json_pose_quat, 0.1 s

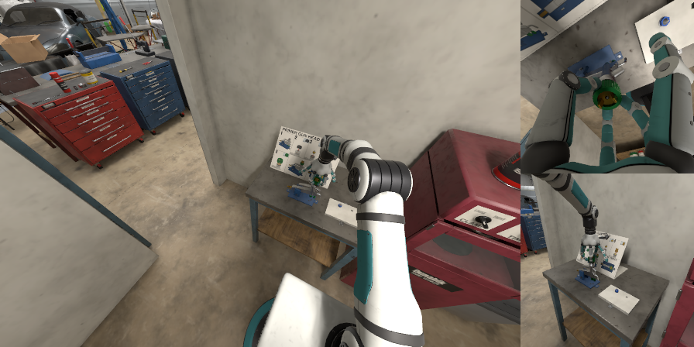R 695 234 191, 0 0 -100, -99 -14 0, 38, tips 0 -28 146, 89 -29 145, 16 21 147, -15 21 146, -95 -31 143. Base. Camera 14 225 922, 59 31 -74, 46 -89 0
{"arm": {"position": [0.695, 0.234, 0.191], "rotation": [0.000, -0.756, 0.655, 0.002], "gripper": 0.038, "thumb": [0.000, -0.028, 0.146], "index": [0.089, -0.029, 0.145], "middle": [0.016, 0.021, 0.147], "ring": [-0.015, 0.021, 0.146], "little": [-0.095, -0.031, 0.143]}, "base": [0.000, 0.000, 0.000]}

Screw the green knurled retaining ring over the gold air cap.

{"arm": {"position": [0.695, 0.234, 0.186], "gripper": 0.023, "thumb": [0.000, -0.015, 0.140], "index": [0.090, -0.029, 0.145], "middle": [0.009, 0.010, 0.141], "ring": [-0.009, 0.013, 0.142], "little": [-0.100, -0.032, 0.140]}}
